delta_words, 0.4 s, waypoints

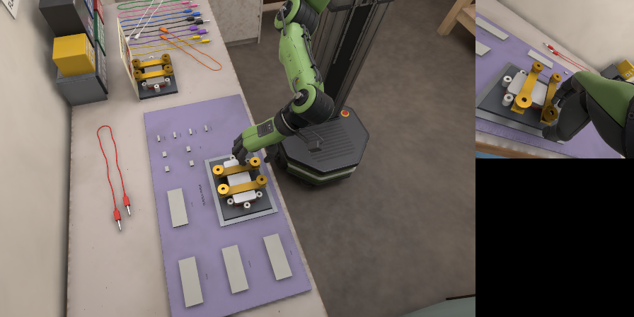R 49 654 383, -4 100 1, -100 -4 -9, 46, tips 15 16 124, 21 77 125, 4 78 125, -13 78 122. Base. Camera 728, 0 86 51, 100 -1 0

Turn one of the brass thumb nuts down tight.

R right 23 up 1 near 37 tipnear 2 tipright 5 open 1t500500500i500500500m500499500r500500501 B500500500
